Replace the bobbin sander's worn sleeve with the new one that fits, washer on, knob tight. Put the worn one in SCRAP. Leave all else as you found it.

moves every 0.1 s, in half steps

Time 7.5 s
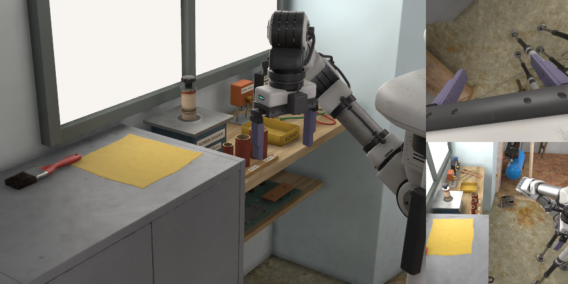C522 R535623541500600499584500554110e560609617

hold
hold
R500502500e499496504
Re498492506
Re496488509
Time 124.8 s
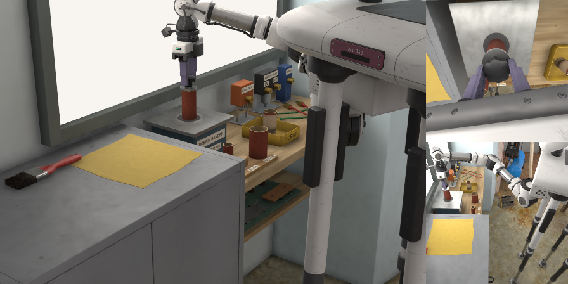C522 R484646729500600500547500588039e568612705

R500500500500588500500
R500500500502612501500
R500500500502616501500
R500500500502618501500
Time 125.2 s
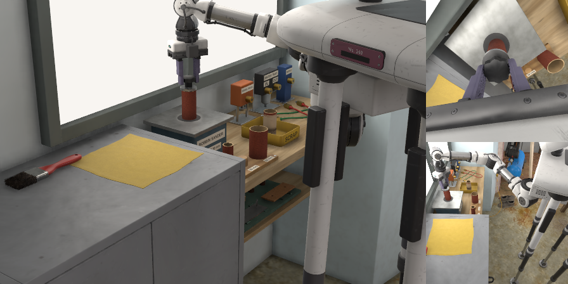C522 R484646729500600500591500541039e568610704

R502500501503618499500
R502500501503618499500
R502500501503618499500
R502500501503618499500e502474490
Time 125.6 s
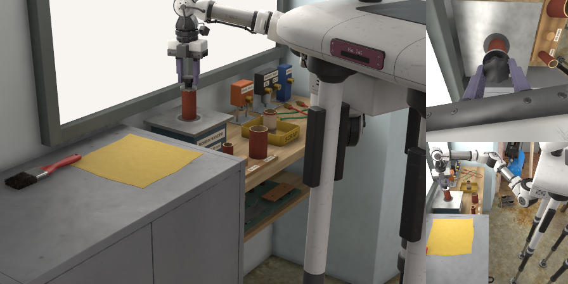C522 R484646729500600500588500452039e568606703

R502500501503618499500
R502500501503618499500
R502500501502618501500
R502500501502618501500
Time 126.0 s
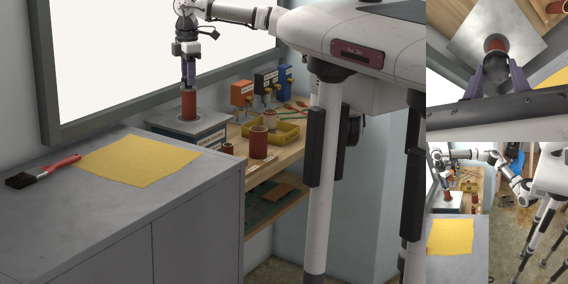C522 R484646729500600499525499403039e568602701

R503500499502618501500e503496499
R503500499502618501500
R503500499503618499500e504502501
R503500499503618499500e504502501
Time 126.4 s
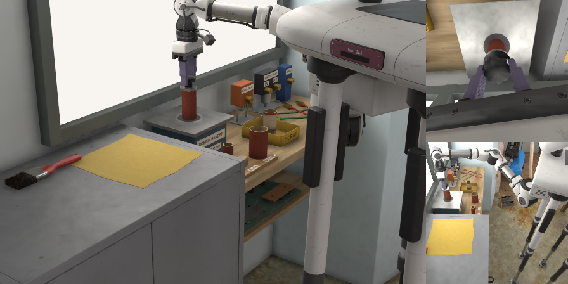C522 R484646729499600499446498416039e569601700

R503500499503614499500
R503500499503598499500e503498499
R503500499503580499500e503506503
R503500499503560499500
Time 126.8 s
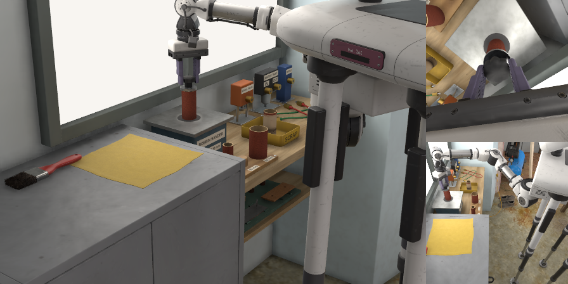C522 R484646729498600499406498465039e569602701

R503500499501544498500
R503500499501532498500
R500500500501526498500
hold
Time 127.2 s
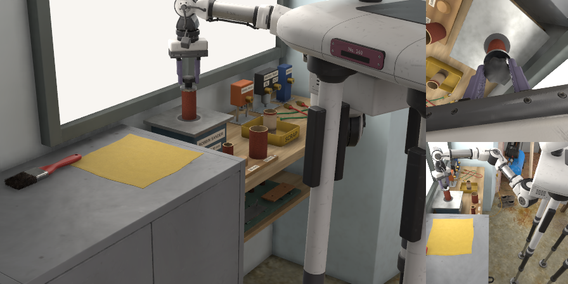C522 R484646729499600500401499483039e569601700

R502500501
hold
hold
R502500501500506500532
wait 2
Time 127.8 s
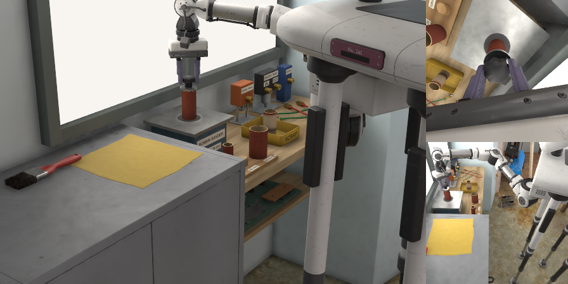C522 R484646729499600500401499484038e569601700

hold
hold
hold
hold
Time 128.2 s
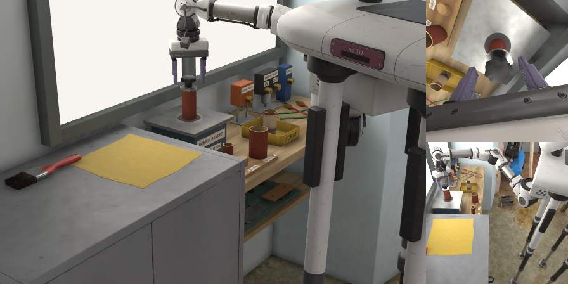C522 R484646729499600500401499486070e570601700

hold
R498484499
R498458499
R504432495
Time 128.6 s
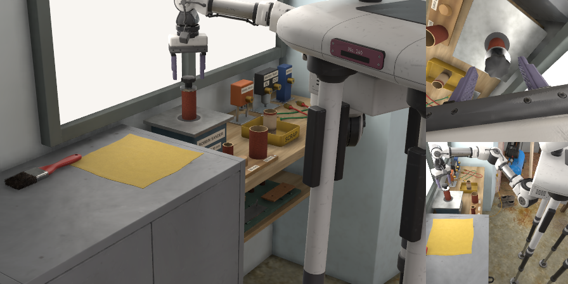C522 R484640729499600500401499486070e569599700

R515418489
R534422475e523470486
R553438459e549488496
R568456450e570494498
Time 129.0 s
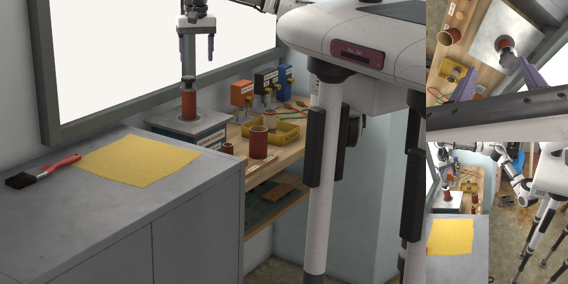C522 R492626723499600500401499486070e573594697

R573466447
R568472450
R557478454
R540486469
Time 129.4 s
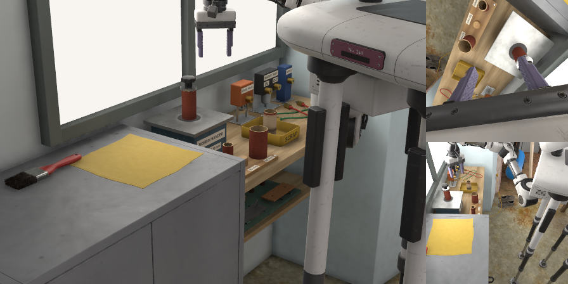C522 R505621713499600501401499486070e588591695

hold
hold
R500502500
hold
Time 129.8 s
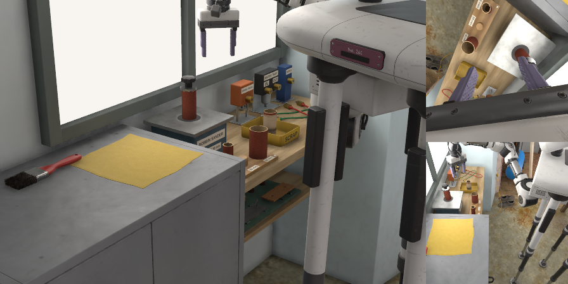C522 R506621713499600500401499486070e590590694

hold
hold
hold
hold
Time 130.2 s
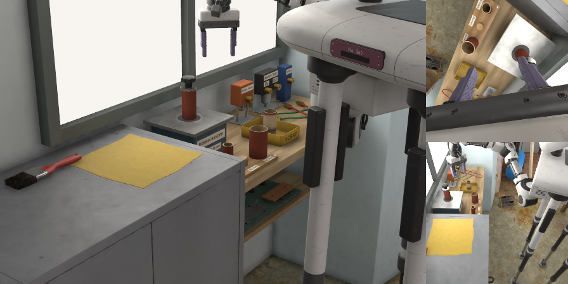C522 R506621713499600500401499486070e590590694

hold
hold
hold
hold
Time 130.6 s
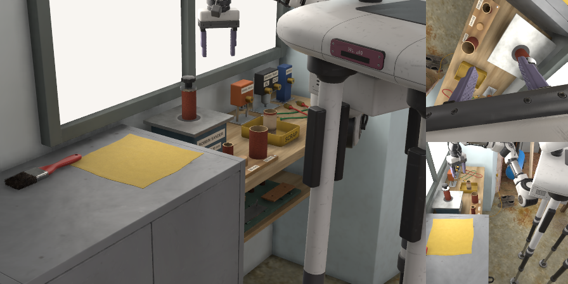C522 R506621713499600500401499486070e590591694

done
